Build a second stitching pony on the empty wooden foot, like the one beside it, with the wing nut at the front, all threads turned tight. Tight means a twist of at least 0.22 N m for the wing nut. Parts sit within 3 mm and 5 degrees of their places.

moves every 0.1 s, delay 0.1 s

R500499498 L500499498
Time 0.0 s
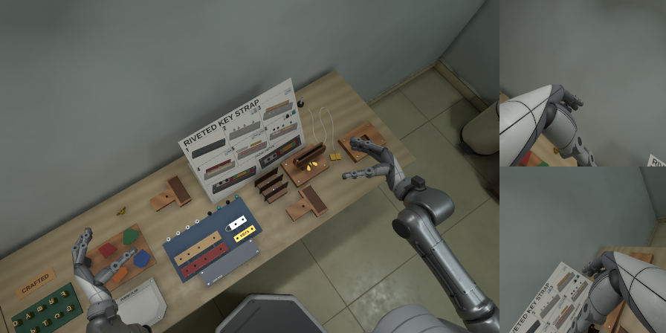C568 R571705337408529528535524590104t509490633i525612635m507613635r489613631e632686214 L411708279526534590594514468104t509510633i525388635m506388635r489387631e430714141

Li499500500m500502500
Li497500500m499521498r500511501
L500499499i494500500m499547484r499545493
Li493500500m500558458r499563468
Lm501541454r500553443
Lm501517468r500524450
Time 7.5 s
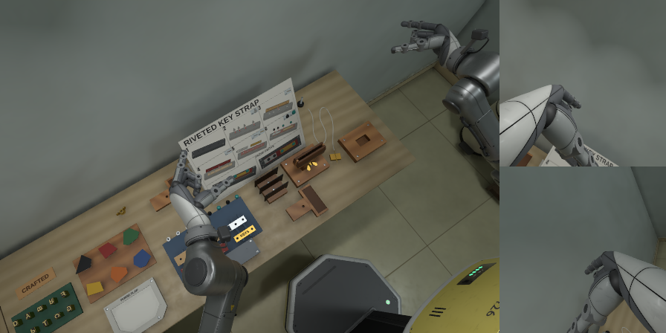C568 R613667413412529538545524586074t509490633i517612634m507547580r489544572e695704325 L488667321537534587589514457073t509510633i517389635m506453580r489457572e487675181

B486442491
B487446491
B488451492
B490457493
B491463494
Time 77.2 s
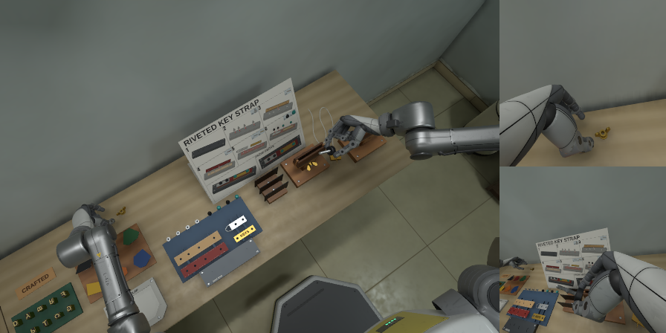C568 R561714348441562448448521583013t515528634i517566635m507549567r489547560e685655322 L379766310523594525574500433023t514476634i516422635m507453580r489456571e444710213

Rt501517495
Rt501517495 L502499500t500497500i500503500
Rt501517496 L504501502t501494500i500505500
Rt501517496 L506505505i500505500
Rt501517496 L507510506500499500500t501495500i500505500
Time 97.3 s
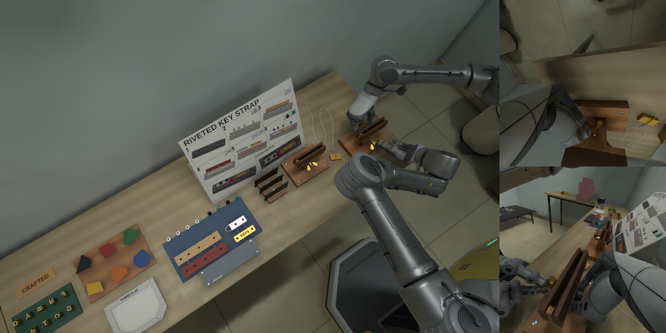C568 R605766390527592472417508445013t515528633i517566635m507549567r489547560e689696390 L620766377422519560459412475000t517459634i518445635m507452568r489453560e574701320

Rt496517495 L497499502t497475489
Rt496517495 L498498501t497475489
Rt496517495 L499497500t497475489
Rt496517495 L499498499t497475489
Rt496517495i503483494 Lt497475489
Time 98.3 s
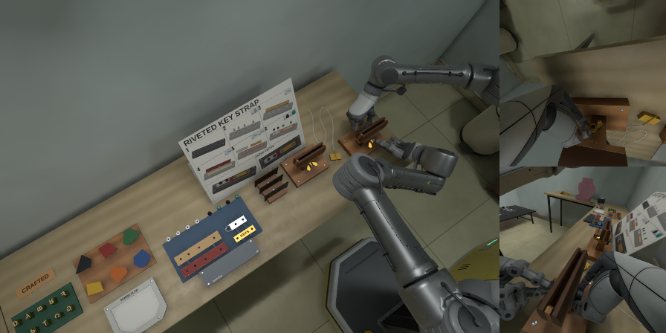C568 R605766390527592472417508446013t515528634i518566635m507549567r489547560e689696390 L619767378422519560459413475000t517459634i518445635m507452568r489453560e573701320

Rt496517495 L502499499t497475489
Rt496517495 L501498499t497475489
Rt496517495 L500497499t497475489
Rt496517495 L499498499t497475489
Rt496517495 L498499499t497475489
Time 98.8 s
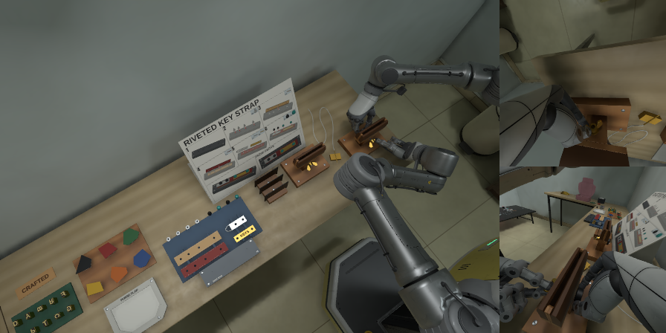C568 R605766390527592472417508445013t515528634i518566636m507549567r489547560e689696390 L619766378422519560459413475000t517459634i518445635m507452568r489453560e573701320

Rt496517495 L497500501t497475489
Rt496517495 L497499502t497475489
Rt496517495 L497499503t497475489
Rt496517495 L497499502t497475489
Rt496517495 L497499502t497475489
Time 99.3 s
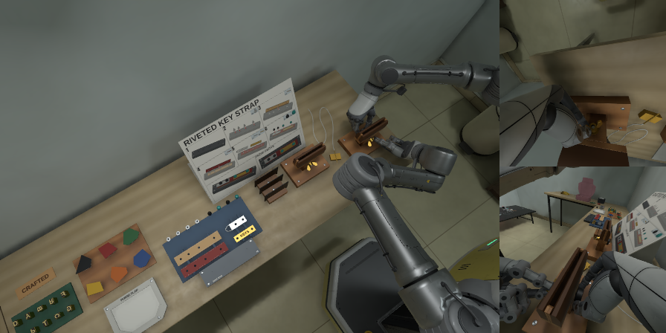C568 R605766390527592472417508446013t515528633i518566636m507549567r489547560e689696390 L618767380422520560458413475000t517459634i518445635m507452568r489453560e573701320

Rt496517495 L497499502t497475489
Rt496516495 Lt497475489
Rt496516495 Lt496475489
Rt496516496 Lt496475489
Rt496517496 Lt496475489
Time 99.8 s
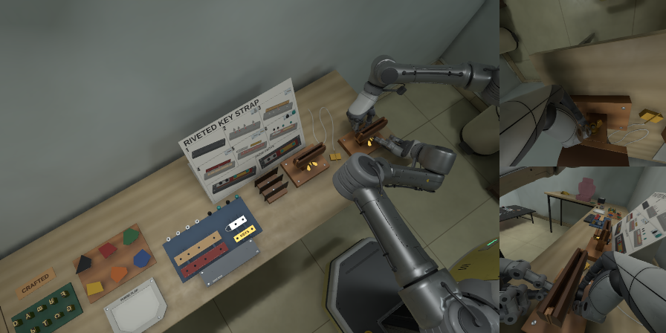C568 R605766390527592472417508445013t515528633i518566635m507549567r489547560e689696390 L618767380422520560458413475000t517459634i518445635m507452568r489453560e573701320

Rt496517496 Lt497482493i503518493
Rt496517495 Lt499495498i501505498
Rt496517495 Lt500501500i499500500
Rt496517495 Li498499500
Rt496516496 Lt500499500i499498500
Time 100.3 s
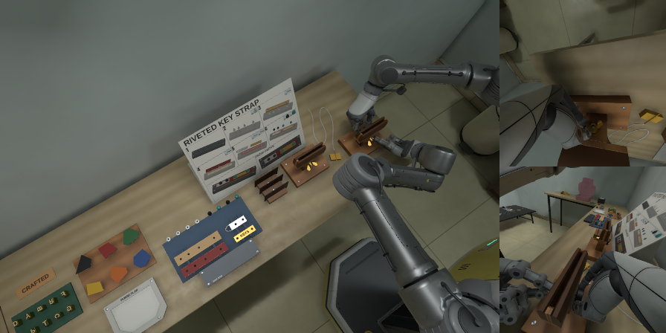C568 R605766390527592472417508445013t515528633i518566636m507549567r489547560e689696390 L618767380422520560458413475000t517461634i518444636m507452568r489453560e573701320

Rt496517495 Lt500500499i500498500
Rt496517495 Lt500502499i500495499
Rt496517495 Lt499506499i498486499m500501504r500502503
Rt496517495 Lt499508500i498481498m500501506r500501505
Rt496517496 Lt499504501i498491500m500500505r500501506
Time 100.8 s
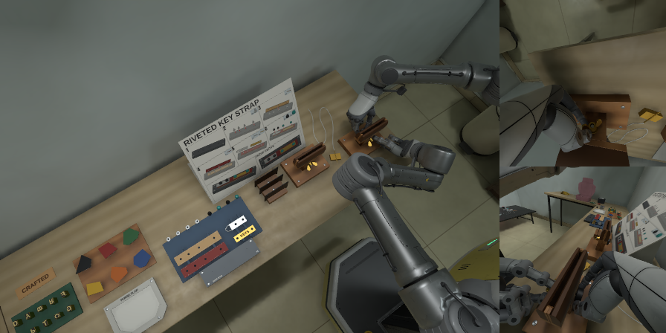C568 R605766390527592472417508445013t515528633i518566636m507549567r489547560e689696390 L617767381422519560459413475011t516468633i516430634m507453573r489454564e572701320

Rt496517496 L501498498t500500501i500499501m500500503r500501506
Rt496517495 L504497495i500504501m500500502r500501505
Rt496517495 L507497492501500499500t500498500m500500502r500502504
Rt496517495 L507496491503500494500m500500502
Rt496517495 L505495492505501488500i500501500m499500502e484503493
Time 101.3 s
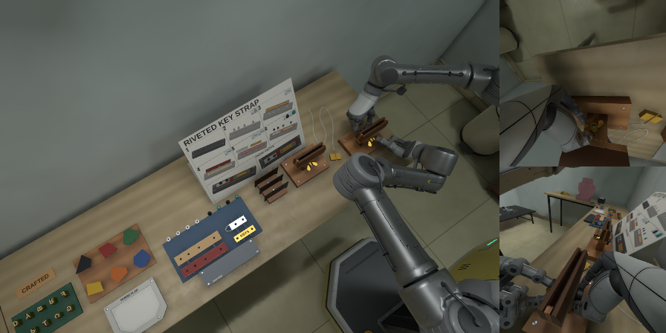C568 R605766390527592472417508445013t515528634i518566636m507549567r489547560e689696390 L620766378423521560456415473008t516467634i516432635m507453575r489457571e572701319

Rt496517495 L501493492508501483500m499500502e474504488
Rt496517495 L500493491510500479500m500500502
Rt496517495 L498493491511500478500m500500502
Rt496517495 L497494492511500478500m500500502
Rt497517495 L496494493511500478500m500500502
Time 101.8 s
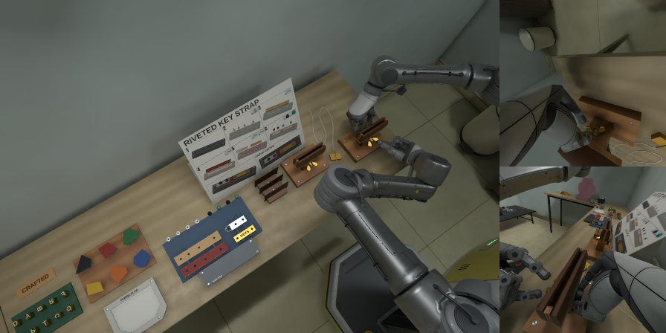C568 R605766390527592472417508446013t515528633i518566636m507549567r489547560e689696390 L620763375436538566426445460008t516466634i517432636m507453579r489457571e556707310

Rt497517495 L495495493511501478500m500500502
Rt497517495 L495495494510501480500
Rt497516495 L495496495509501482500
Rt497517495 L496497497507500486500
Rt497517496 L497498497505500490500e489511483
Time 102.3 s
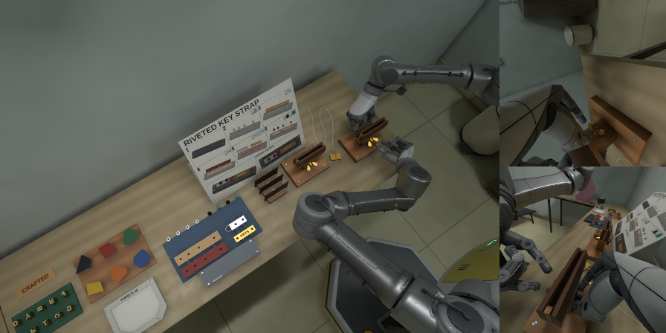C568 R605766390527592472417508446013t515528633i518566635m507549567r489547560e689696390 L619761373449547572414476455008t516466634i517432636m507453580r489457571e543719295

Rt497517496
Rt497517496
Rt497517495 L500500499501500500500
Rt497517495
Rt497517495
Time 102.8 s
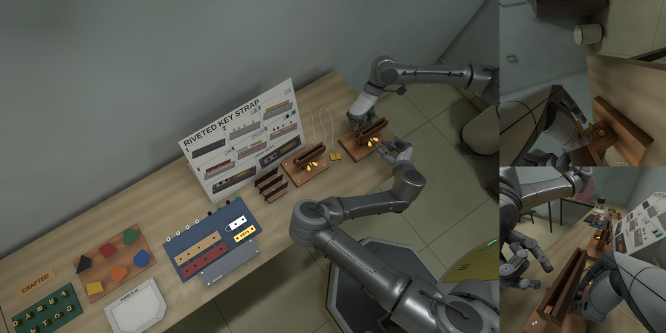C568 R605766390527592472417508445013t515528634i518566636m507549567r489547560e689696390 L618761373451547574413481454008t516466634i517432636m507453580r489457571e542720293

Rt497517495 Li500499500
Rt497517495 Lt502489499i499484501m499500508r500500502
Rt497517495 Lt506467493i500456497m498487536r500500520
Rt497517495 Lt511444479i507429481m496439554r496469553
Rt497517495 L500499499t512442469i508436473m497392526r492412548
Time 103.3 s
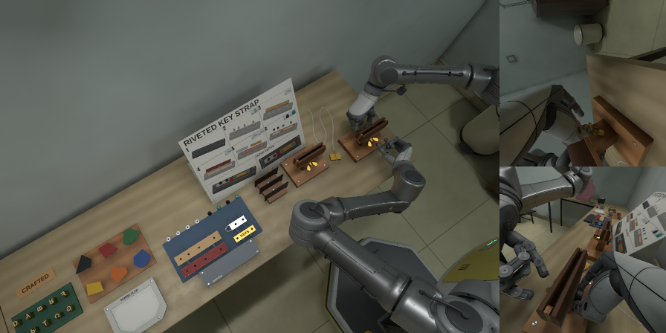C568 R605766390527592472417508445013t515528633i518566636m507549567r489547560e689696390 L618761373451547574413481454013t524424623i520373627m504418633r487445613e542720293

Rt497517496 Lt509462475i510459474m500397490r492392512
Rt497517496 Lt504485487i507483485m502442473r496423484
Rt497517495 Lt501498498i504495495
Rt497517495 Lt500502501i498512512m500507506r501498498
Rt497517495 Lt497516501i490545529m499552525r502531517
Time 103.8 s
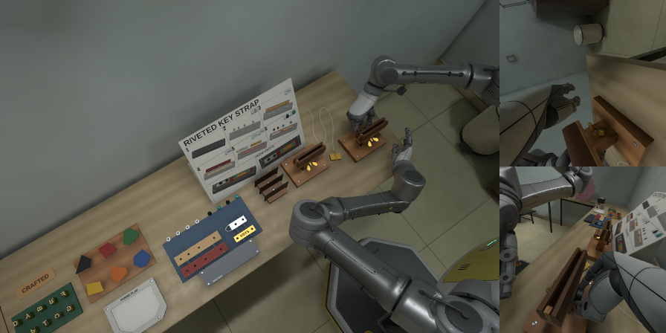C568 R605766390527592472417508445013t515528634i518566636m507549567r489547560e689696390 L618761373451547574413481454036t529400605i526354615m504342617r481351613e542720293

Rt497517495 Lt495533492i491579529m500600506r505584510
Rt497517495 Lt494547485i494579515m502600462r507597473
Rt497517495 Lt496536484i499553501m503560449r506570446
Rt497517495 Lt498519488i501526497
Rt497517495 Lt500506494i501508498r501504482
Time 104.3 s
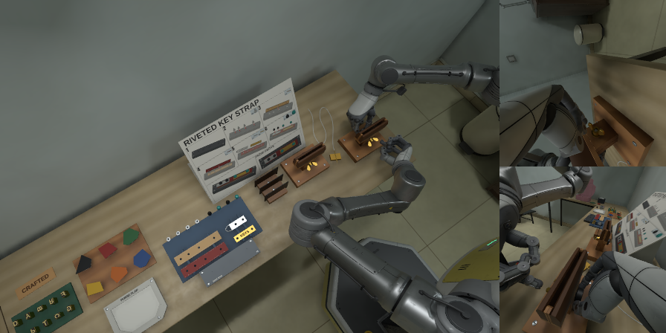C568 R605766390527592472417508445013t515528633i518566636m507549567r489547560e689696390 L618761373451547574413481454000t523449591i518441637m506452586r489457580e542720293

Rt497517495 Lt500503497i500504499m500501494r500501493
Rt497517496 L499499501t500502497i501505499m500500495r500499495
Rt497517496 L493498511
Rt497517495 L490500519t500501499
R500499499t497517495 L500509517
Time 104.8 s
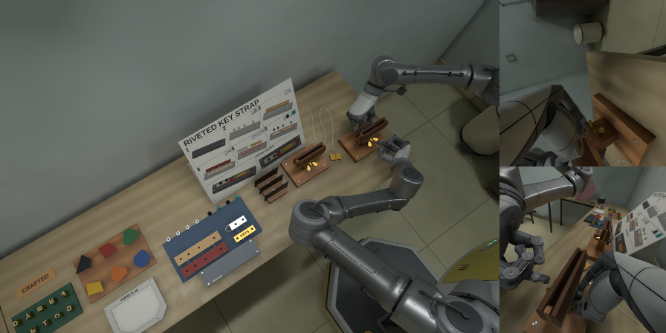C568 R605766390527592472417508445013t515528634i518566636m507549567r489547560e689696390 L616762378451546574413481454000t523452587i519448635m507453580r489456571e541719293

Rt497517495 L510518510499501499500
Rt497517495 L507520502i500501500
Rt497517495 L499519495i499498501
Rt497517495 L490515491e494508489
Rt498517495 L488510489e491503489
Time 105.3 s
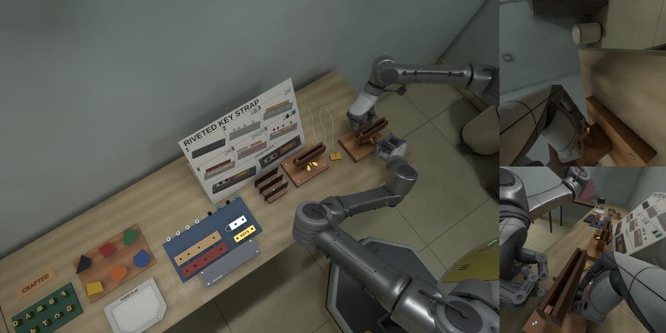C568 R605766390527592472416508446013t515528634i518566635m507549567r489547560e689696390 L616771378452548574413481455000t523452587i518446635m507453580r489456571e544725292

Rt497517495 L499503484
Rt497517495 L509494481
Rt497517495 L500477481i500503499
Rt498517496 L486468487
Rt498517496 L480477502
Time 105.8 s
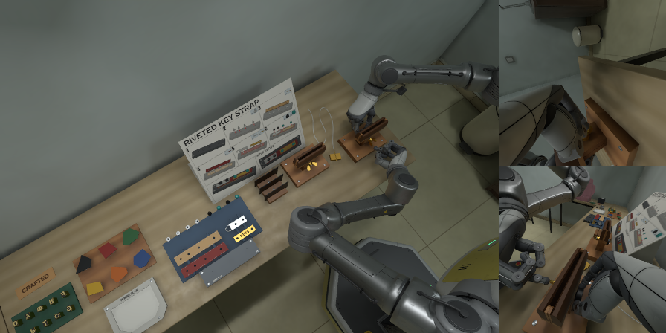C568 R605766390527592472417508446013t515528633i518566635m507549567r489547560e689696390 L615764371452548574413481455000t523452587i519448635m507453580r489456571e539722288

Rt498517496 L486490516e494484503
Rt498517495 L503493521
Rt498517495 L521495517
Rt498517495 L524510512
Rt498517496 L516525507i500498501
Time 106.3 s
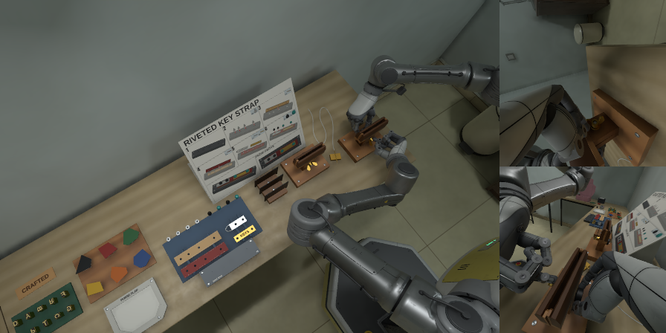C568 R605766390527592472417508445014t515528634i518566635m507549567r489547560e689696390 L617763379452548573413481455000t523452587i519452633m507453580r489456571e543719294

Rt498517496 L498528497501500500500
Rt498517496 L486521486i499496501e491512483
Rt498517495 L494510480i499497501
Rt498517495 L506497479
Rt498517495 L500479481
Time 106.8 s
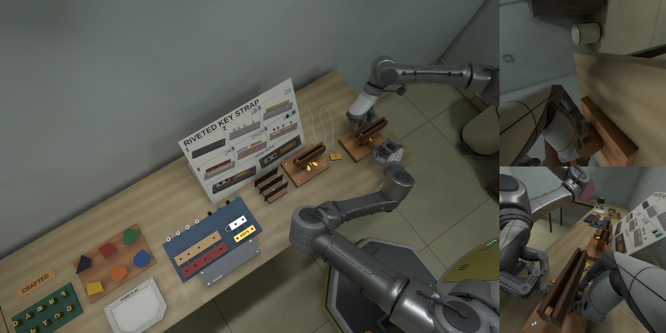C568 R605766390527592472416508446013t515528634i518566635m507549567r489547560e689696390 L617771374452547574413482455000t523452587i518447635m507453580r489456571e542726290

Rt498517495 L486468487i500501500
Rt498517495 L479476503
Rt498517496 L485490516e494483503
Rt498517496i502484495 L504494520
Rt498517496 L521495517
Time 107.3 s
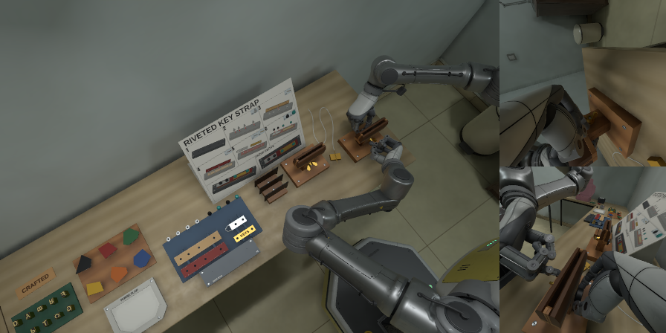C568 R605766390527592472417508445014t515528634i518566636m507549567r489547560e689696390 L613761377452547574413482455000t523452587i519449634m507453580r489456571e538717291

Rt498518495 L524510513
Rt498518495 L516525507
Rt499518495 L498528496
Rt498517495 L486521486i499496501
Rt498517495 L494510481e492506488
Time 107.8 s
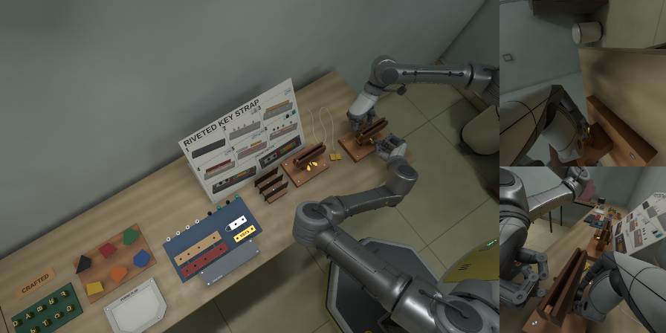C568 R605766390527592472417508446013t515528634i517566636m507549567r489547560e689696390 L616771378452547574413481455000t523452587i518446635m507453580r489456571e543725291

Rt498517495i502483494 L505497479i500501500
Rt498517495 L500478481i500499500
Rt498517496 L486468487i500503499
Rt498517496 L480477503i500502500
Rt498517496 L485491516
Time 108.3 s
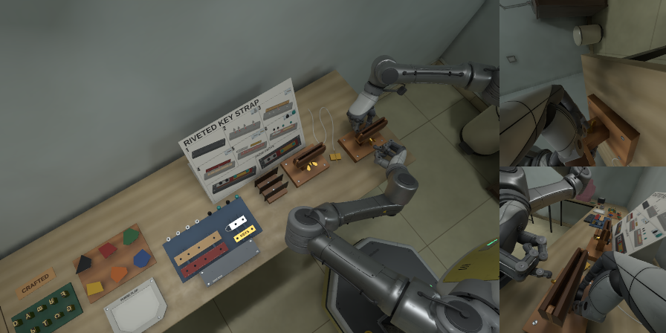C568 R605766390527592472417508445013t515528634i517566636m507549567r489547560e689696390 L612763372452547574413482455000t523452587i518448635m507453580r489456571e537720288

Rt498517495 L503493520
Rt498517495 L520495517e518496522
Rt498517495 L524510513
Rt498518495 L517525508i500498501
Rt498518495 L499528496
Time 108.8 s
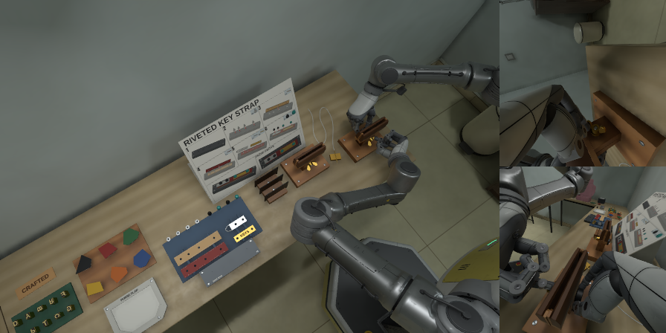C568 R605766390527592472417508445014t515527634i517566635m507549567r489547560e689696390 L618766380452547574413481455000t522452587i519451634m507453580r489456571e545722295

Rt498518495 L486521486i499496501
Rt498518495 L494509480
Rt498518495 L505497479
Rt498518495 L499478481i501505499e490487498
Rt498518495 L487468485i500503499e482475496
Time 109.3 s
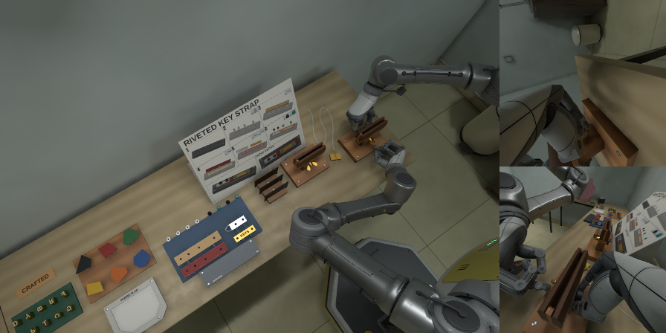C568 R605766390527592472417508446014t515528634i517566635m507549567r489547560e689696390 L615766371452547574413482455000t523452587i519448634m507453580r489456571e541724289

Rt498518495 L488477491
Rt498517495 L495491496i500499500
Rt498518495 Li500499500
Rt498518495 Li500499501
Rt498518495
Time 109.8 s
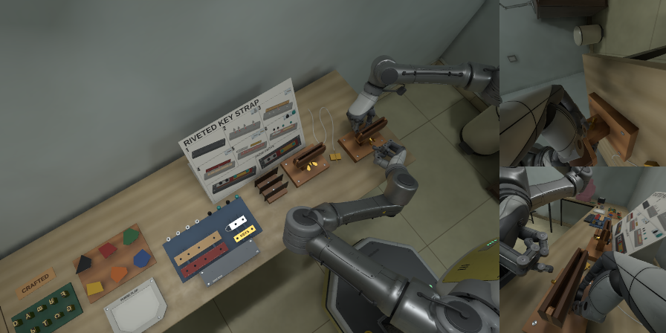C568 R605766390527592472417508445013t515528634i517566635m507549567r489547560e689696390 L613762370452547574413482455000t523452587i519448635m507453580r489456571e537720288

Rt498517495
Rt498517495 L496499507
Rt498518495 L491498518
Rt498518495 L498496522
Rt498518495 L515495519
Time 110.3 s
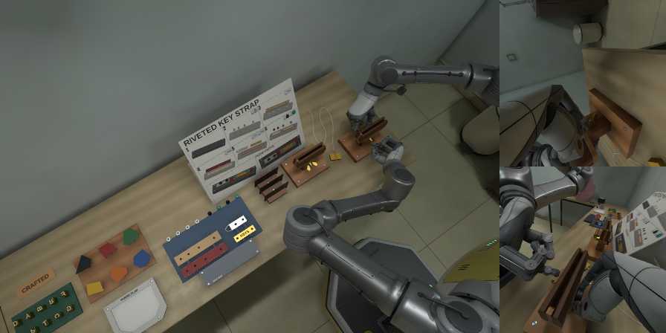C568 R605766390527592472417508445013t515528634i517566635m507549567r489547560e689696390 L611762376452547574413482455000t523452587i519448635m507453580r489456571e538718290

Rt497517495 L523505513
Rt498518495 L519520509e519515510
Rt498518495 L505527501e508517498
Rt498518495 L488524490i499495502
Rt497518495 L488515483
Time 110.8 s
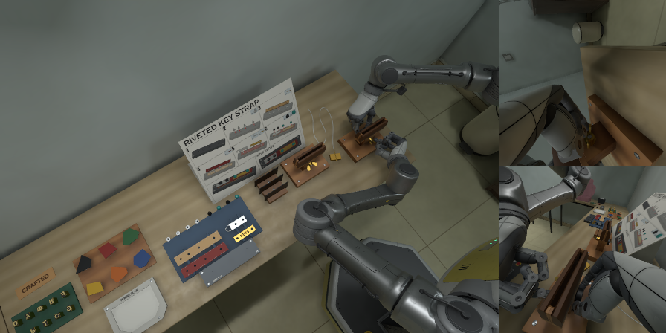C568 R605766390527592472417508445014t515528634i517566635m507549567r489547560e689696390 L615771378452547574413481455000t523452587i518446635m507453580r489456571e543724292

Rt497518495 L502503480
Rt497517495 L504487480
Rt497518495 L492471482i500502499
Rt497518495 L482471494i500501500e481475495
Rt497517495 L481484510e488479499
